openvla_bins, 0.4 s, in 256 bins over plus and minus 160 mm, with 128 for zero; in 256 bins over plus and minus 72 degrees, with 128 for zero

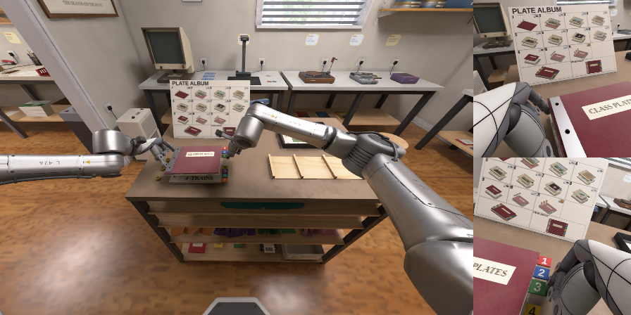R -31 -5 694, -34 70 63, 16 -62 77, 0, tips 22 48 87, 21 43 131, 7 47 80, -11 44 72. L -279 3 683, 51 62 60, 6 67 -74, 64, tips 9 6 134, 14 -101 136, 7 -47 74, -11 -44 66. Base. Head 0 42. Camera 518, 0 -74 -67

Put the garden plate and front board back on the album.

128 131 130 128 128 128 0 128 128 128 128 128 128 128 128 128 128 128 128 128 131 131 128 128 128 119 128 128 128 128 128 128 128 128 128 128 128 128 128 128 128 128 128
